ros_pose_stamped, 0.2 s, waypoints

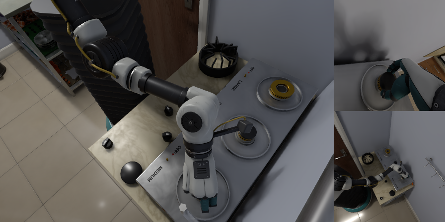R 514 -586 124, 0 -2 -100, 26 -97 2, 55, tips 15 11 124, 24 79 125, 6 82 126, -10 43 56, -22 42 51. Base. Camera 493 -700 683, -20 50 -84, 97 22 -9
pose: {position: {x: 0.5144, y: -0.5858, z: 0.1237}, orientation: {x: 0.991, y: 0.130, z: 0.000, w: 0.009}}
gripper: {position: 0.0547}
thumb: {thumb_x: 0.0151, thumb_y: 0.0107, thumb_z: 0.1244}
index: {index_x: 0.0237, index_y: 0.0791, index_z: 0.1251}
middle: {middle_x: 0.0059, middle_y: 0.0817, middle_z: 0.1255}
ring: {ring_x: -0.0100, ring_y: 0.0433, ring_z: 0.0558}
little: {little_x: -0.0216, little_y: 0.0415, little_z: 0.0513}
base: {forward: 0.0000, left: 0.0000, turn_left: 0.000}

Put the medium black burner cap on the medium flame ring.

pose: {position: {x: 0.5144, y: -0.5860, z: 0.1253}, orientation: {x: 0.991, y: 0.130, z: -0.001, w: 0.009}}
gripper: {position: 0.0408}
thumb: {thumb_x: 0.0150, thumb_y: 0.0127, thumb_z: 0.1244}
index: {index_x: 0.0237, index_y: 0.0781, index_z: 0.1251}
middle: {middle_x: 0.0059, middle_y: 0.0807, middle_z: 0.1255}
ring: {ring_x: -0.0103, ring_y: 0.0427, ring_z: 0.0560}
little: {little_x: -0.0212, little_y: 0.0415, little_z: 0.0513}
